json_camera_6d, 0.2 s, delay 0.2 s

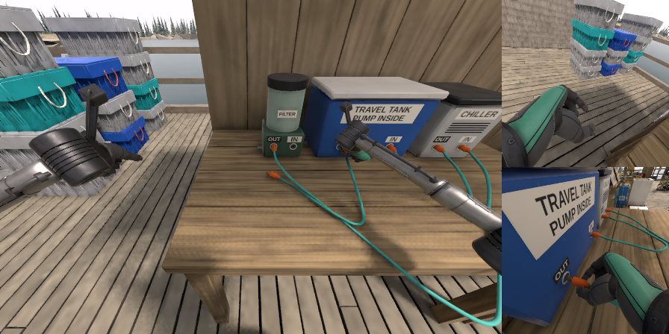R 361 -57 640, -4 23 97, 100 -3 5, 5, tips 17 33 124, 15 61 125, 7 45 63, -10 43 55, -22 42 51. L -317 -26 438, 14 7 99, 98 11 -14, 16, tips 15 -25 124, 16 -69 125, 6 -43 74, -10 -41 66, -21 -39 59. Base. Head 0 30. Camera 422, 0 -78 -63
{"right": {"position": [0.361, -0.057, 0.640], "rotation": [-0.039, -0.974, 0.225, 0.998, -0.028, 0.049], "gripper": 0.005, "thumb": [0.017, 0.033, 0.124], "index": [0.015, 0.061, 0.125], "middle": [0.007, 0.045, 0.063], "ring": [-0.010, 0.043, 0.055], "little": [-0.022, 0.042, 0.051]}, "left": {"position": [-0.317, -0.026, 0.438], "rotation": [0.114, -0.992, 0.050, 0.984, 0.106, -0.145], "gripper": 0.016, "thumb": [0.015, -0.025, 0.124], "index": [0.016, -0.069, 0.125], "middle": [0.006, -0.043, 0.074], "ring": [-0.010, -0.041, 0.066], "little": [-0.021, -0.039, 0.059]}, "base": [0.000, 0.000, 0.000], "head": [0.000, 0.515]}

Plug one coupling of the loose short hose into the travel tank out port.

{"right": {"position": [0.362, -0.063, 0.648], "rotation": [-0.039, -0.973, 0.225, 0.998, -0.029, 0.050], "gripper": 0.000, "thumb": [0.016, 0.051, 0.118], "index": [0.018, 0.043, 0.118], "middle": [0.007, 0.045, 0.063], "ring": [-0.010, 0.044, 0.055], "little": [-0.022, 0.042, 0.050]}, "left": {"position": [-0.317, -0.026, 0.438], "rotation": [0.114, -0.992, 0.050, 0.984, 0.106, -0.145], "gripper": 0.016, "thumb": [0.015, -0.025, 0.124], "index": [0.015, -0.068, 0.125], "middle": [0.006, -0.043, 0.074], "ring": [-0.010, -0.041, 0.066], "little": [-0.021, -0.039, 0.059]}, "base": [0.000, 0.000, 0.000], "head": [0.000, 0.515]}
